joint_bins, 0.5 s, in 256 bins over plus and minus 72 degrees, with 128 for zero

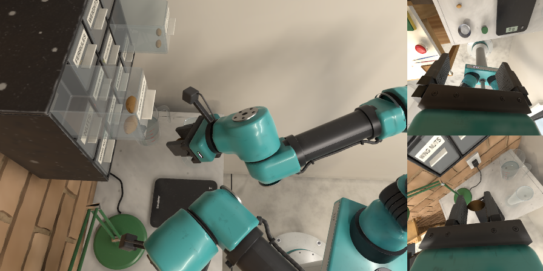R joints -34 25 94 -64 36 -104, 691 -7 400, 78 10 -62, -2 -98 -19, 36. L joints -21 20 82 -19 85 24, 581 210 353, 0 0 -100, 0 -100 0, 94. Camera 536 239 975, 17 -43 -89, -92 -38 1

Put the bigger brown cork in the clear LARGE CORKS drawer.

123 118 116 133 121 102 70 128 128 128 128 128 128 255
